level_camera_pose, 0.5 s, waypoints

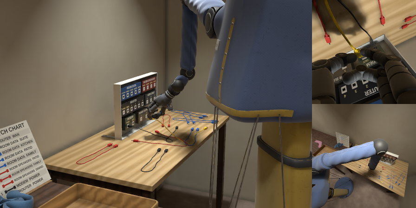R -39 621 2270, -63 75 19, -66 -38 -65, 0, tips 0 -28 167, 15 -1 170, -15 -25 119. Base. Camera 1573, 0 23 97, 100 0 0
R490655817437575519434462435000t500500500i500500500m500500500 B500500500

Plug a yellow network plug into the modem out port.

R472665827438575520433462436000t500509497i500480486
